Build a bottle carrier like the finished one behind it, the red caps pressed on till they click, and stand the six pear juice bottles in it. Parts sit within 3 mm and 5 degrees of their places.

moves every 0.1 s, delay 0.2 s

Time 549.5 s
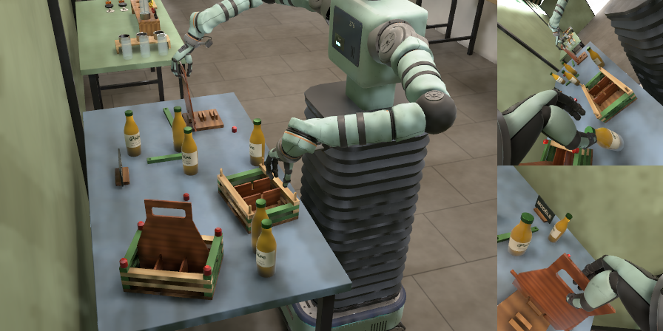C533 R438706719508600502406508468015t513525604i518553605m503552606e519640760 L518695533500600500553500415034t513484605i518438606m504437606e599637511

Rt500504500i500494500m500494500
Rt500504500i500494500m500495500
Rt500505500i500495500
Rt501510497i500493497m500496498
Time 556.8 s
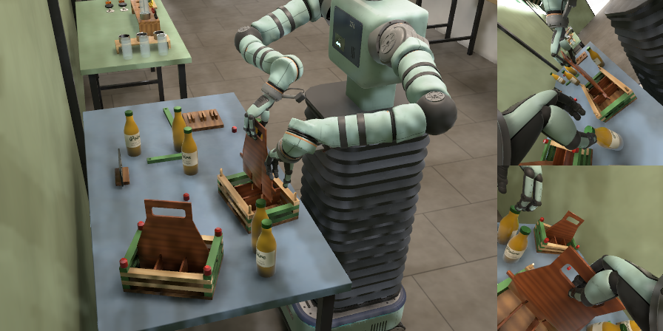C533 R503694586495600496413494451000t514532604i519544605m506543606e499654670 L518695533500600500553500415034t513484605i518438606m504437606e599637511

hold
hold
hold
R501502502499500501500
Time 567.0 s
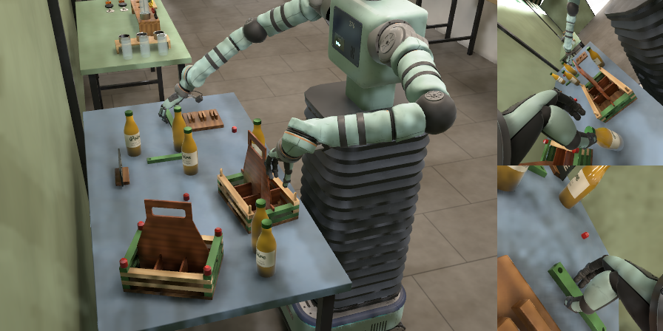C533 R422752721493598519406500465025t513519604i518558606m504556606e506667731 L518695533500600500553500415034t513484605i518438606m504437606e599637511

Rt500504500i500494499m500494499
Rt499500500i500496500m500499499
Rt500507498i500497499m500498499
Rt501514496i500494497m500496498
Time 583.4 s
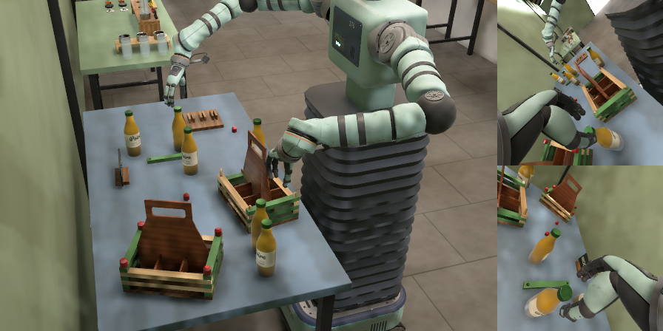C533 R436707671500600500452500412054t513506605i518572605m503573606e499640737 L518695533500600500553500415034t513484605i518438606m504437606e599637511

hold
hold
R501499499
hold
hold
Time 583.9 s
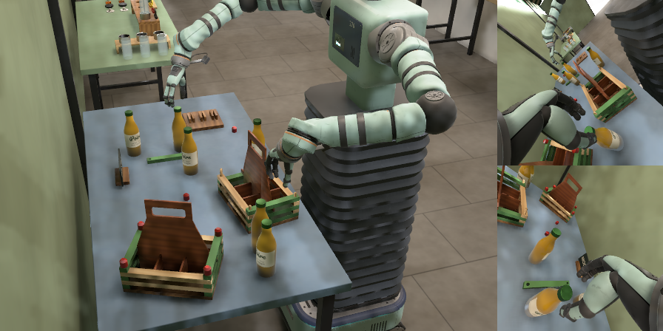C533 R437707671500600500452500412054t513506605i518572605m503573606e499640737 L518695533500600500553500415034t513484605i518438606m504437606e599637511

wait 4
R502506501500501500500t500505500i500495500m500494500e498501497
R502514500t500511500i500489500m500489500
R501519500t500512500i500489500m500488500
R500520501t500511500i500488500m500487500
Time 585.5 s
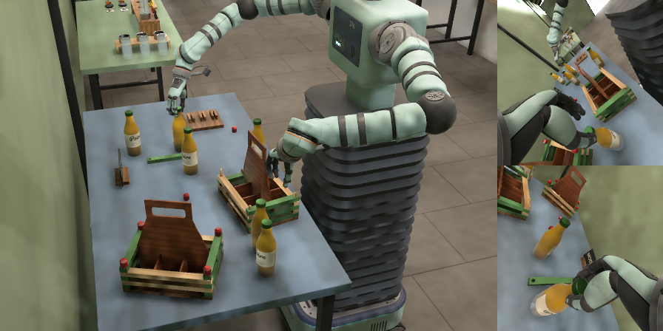C533 R437718671500600500451500413019t513522604i518554606m503554605e498646735 L518695533500600500553500415034t513484605i518438606m504437606e599637511

Rt502513497i500492497m500497499
R501498501t501512497i500491497
R501494501t501511497
R501490501
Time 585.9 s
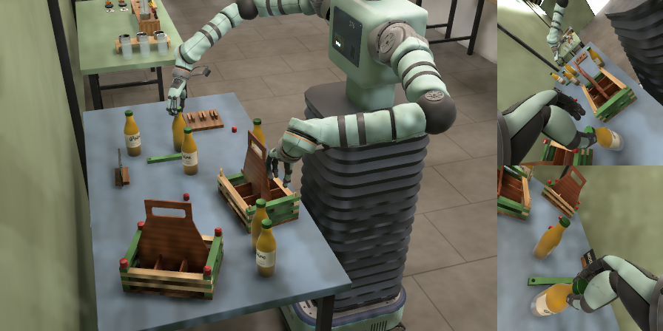C533 R437718671500600500451500413017t513524604i518554605m503554605e498646735 L518695533500600500553500415034t513484605i518438606m504437606e599637511

hold
R501495500t501512496
R501496500t502514496i499490497m501496498
hold
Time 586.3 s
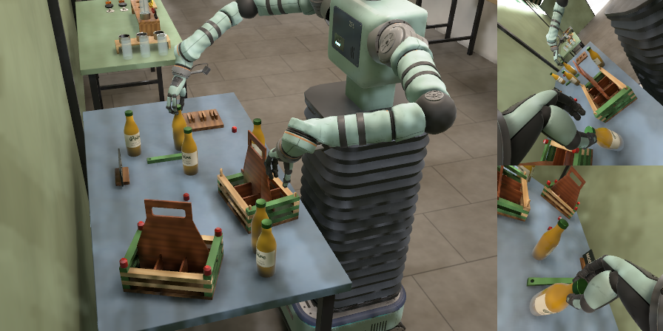C533 R437716671500600500451500413017t513524604i518553605m503553605e498645735 L518695533500600500553500415034t513484605i518438606m504437606e599637511

Rm500495498
Rt502514496
hold
hold
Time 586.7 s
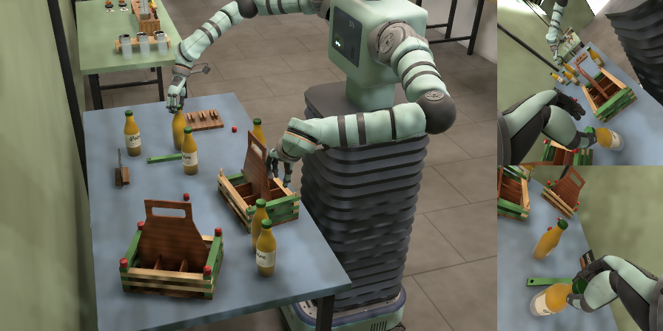C533 R437716671500600500451500413017t513524604i518554605m504554605e498644735 L518695533500600500553500415034t513484605i518438606m504437606e599637511

Rt502514496m501496499
hold
hold
hold
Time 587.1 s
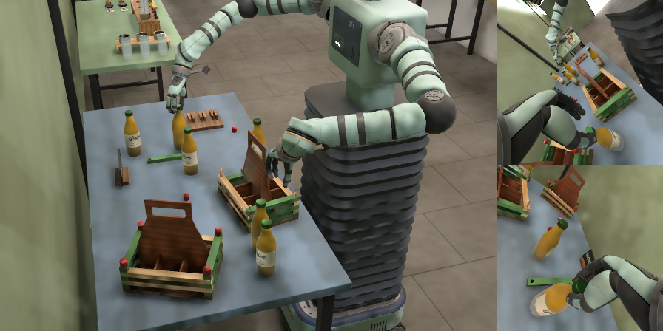C533 R437716671500600500451500413017t513524604i518554605m503553605e498644735 L518695533500600500553500415034t513484605i518438606m504437606e599637511

hold
hold
R500493499
R499489497
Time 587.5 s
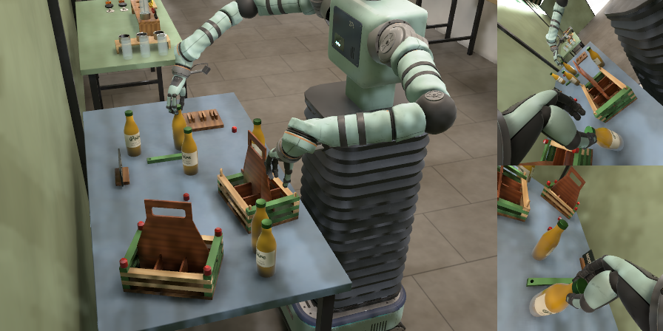C533 R437716671500600500451500413017t513524604i518554605m504553605e498644735 L518695533500600500553500415034t513484605i518438606m504437606e599637511

R495485490
R490483482
R484485472
R480489463
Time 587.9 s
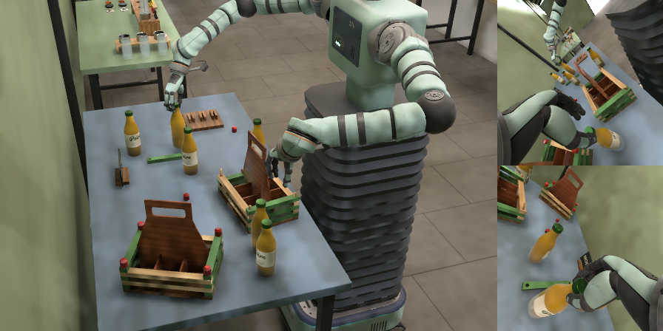C533 R435712667500600500451500413017t514524604i518554605m504554605e497643734 L518695533500600500553500415034t513484605i518438606m504437606e599637511

R482492457500500501500
R487493454e489501453
R495493453e492498455
R504493453
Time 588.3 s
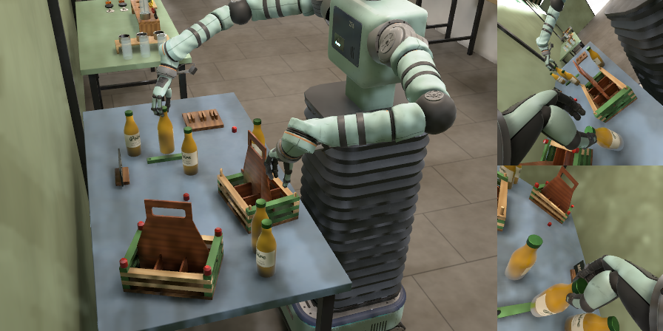C533 R427709651500600500451500413017t514524604i518554605m504553605e492644718 L517695533500600500553500415034t513484605i518438606m504437606e599637511

R513494456
R519495461500500502500
R521496467
R520499473
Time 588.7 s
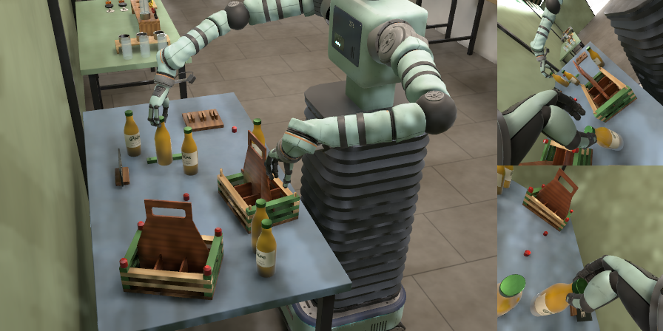C533 R429707630500600500451500413017t514524604i518554605m504553605e489643702 L518696533500600500553500415034t513484605i518438606m504437606e599637511

R516504480
R512507485
R507507492
R505505497
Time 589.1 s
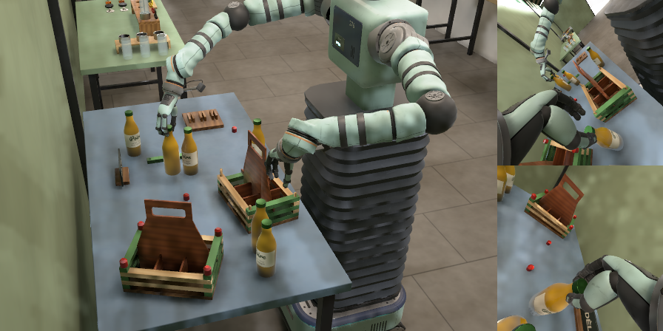C533 R436709619499600501451500413017t514524604i518554605m504553605e489642696 L518695533500600500553500415034t513484605i518438606m504437606e599637511

R503501500
Re500498498
hold
hold
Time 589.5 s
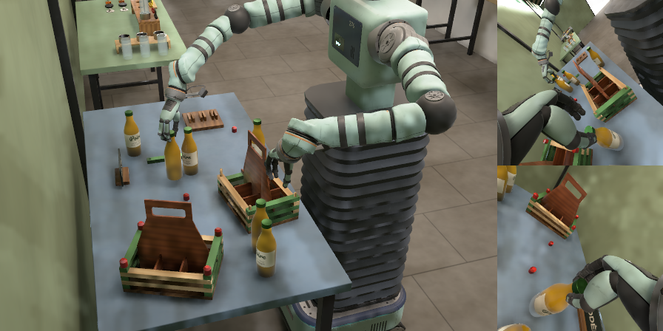C533 R437712617499600500451500413017t514524604i518554605m504553605e490644694 L518695533500600500553500415034t513484605i518438606m504437606e599637511

hold
hold
R501498502
R501497503
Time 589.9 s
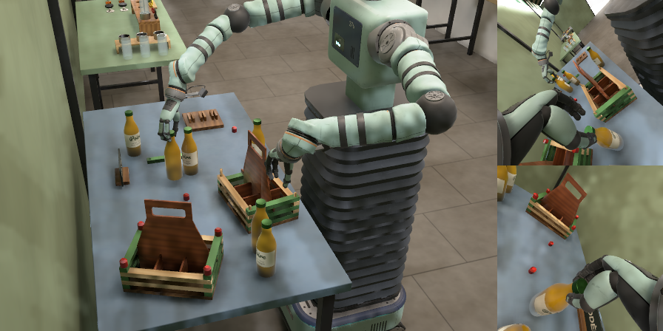C533 R437712617499600500451500413017t514524604i518554605m504553605e489643694 L518695533500600500553500415034t513484605i518438606m504437606e599637511

hold
hold
hold
hold
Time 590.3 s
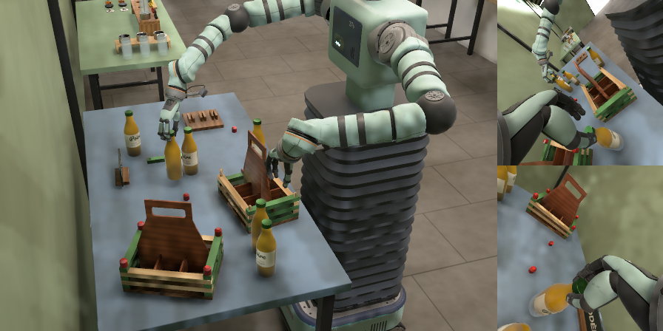C533 R437712617499600500451500413017t514524604i518554605m504553605e489643694 L518695533500600500553500415034t513484605i518438606m504437606e599637511

hold
hold
R502500501
R502502501
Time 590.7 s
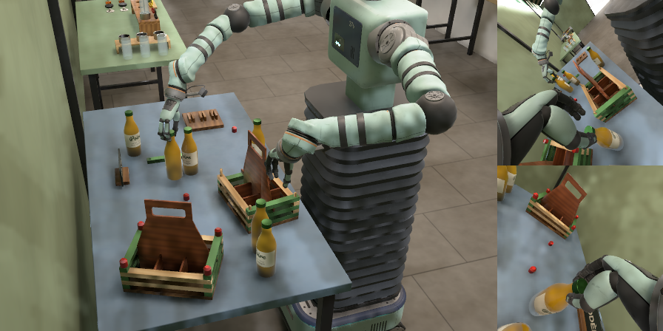C533 R437712617499600500451500413017t514524604i518554605m504553605e489643694 L518695533500600500553500415034t513484605i518438606m504437606e599637511

R502503501
R502503501500500501500
R502504501
R502506502
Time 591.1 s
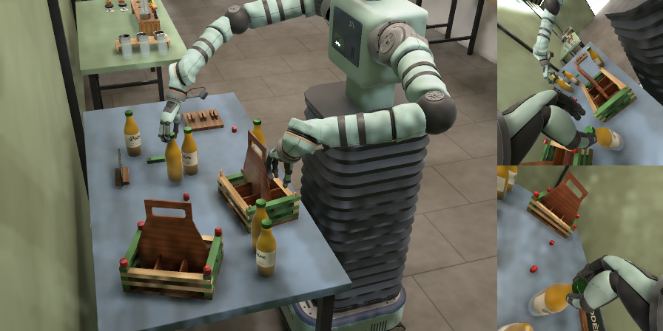C533 R438714617498600500451500413017t514524604i518554605m504553605e490645693 L518695533500600500553500415034t513484605i518438606m504437606e599637511

R501505502
R501503501
R501501501
R501500501
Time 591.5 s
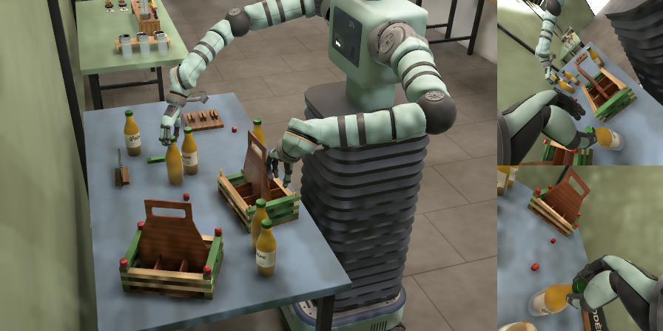C533 R438717617498600501451500413017t514524604i518554605m504553605e490647693 L518695533500600500553500415034t513484605i518438606m504437606e599637511

R502499501
R502499501
hold
hold
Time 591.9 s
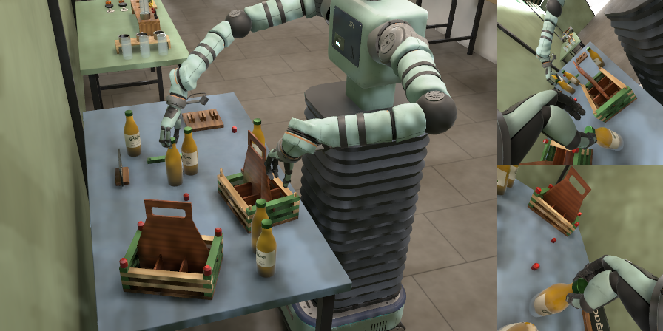C533 R438718617498600501451499413017t514524604i518554605m504553605e490647692 L518695533500600500553500415034t513484605i518438606m504437606e599637511

R501501501t501510497i499492498m500497499
Rt500504499i500497499m500499499
Rt500499500i500501500m500501500
Rt500499500i500502500m500502500
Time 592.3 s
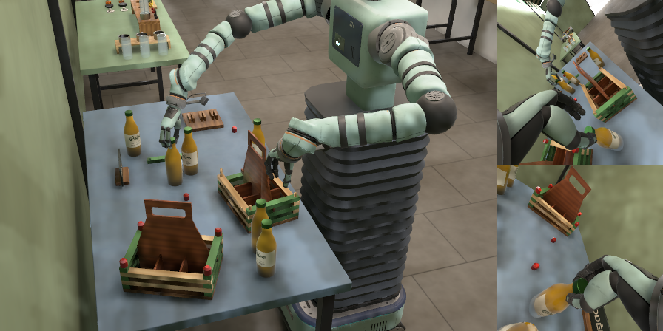C533 R438718617498600500451499413018t514523604i518554605m504553605e491648692 L518695533500600500553500415034t513484605i518438606m504437606e599637511

Rt500498500i500502500m500502500
R501500502t500498500i500503500m500503500
Rt500495500i500506500m500507500
Rt500492500i500507500m500508500
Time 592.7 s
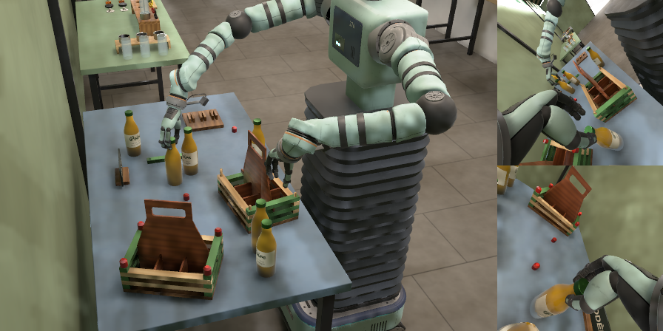C533 R438719617498600501451500413023t513521604i518556605m504556605e491648692 L518695533500600500553500415034t513484605i518438606m504437606e599637511

Rt500492500
Rt500497500
R501497501t500499500i499502500m500502500 L500497501
R501489501t500498500i499505500m500504500 L499490502
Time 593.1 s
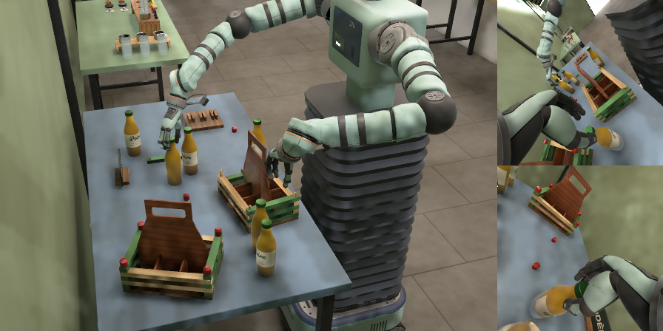C533 R438719617498600501451499413037t513514604i518563605m503563605e491648692 L518695533500600500553500415034t513484605i518438606m504437606e599637511

R501478501 L498481504
R502466503 L493472508
R504458505e494471512 L487466513
R508452510e494466518 L479464519
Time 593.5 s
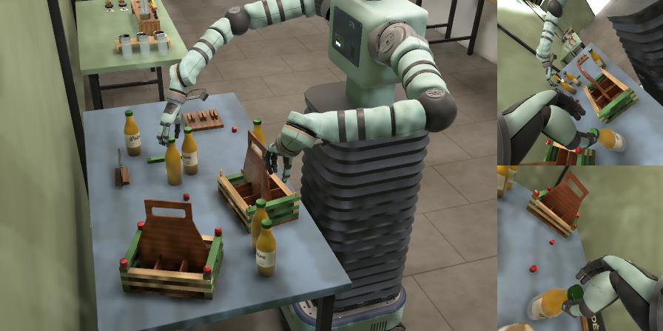C533 R438713617498600501451500413043t513512604i517567605m503567605e490645693 L517690533500600500553500415034t513484605i518438606m504437606e599635511

R513451515500500499500e497465525 L474466523
R519454521e500467531 L473470524
R523458526e504467535 L474474523500500500500
R527463531500500499500 L477478520
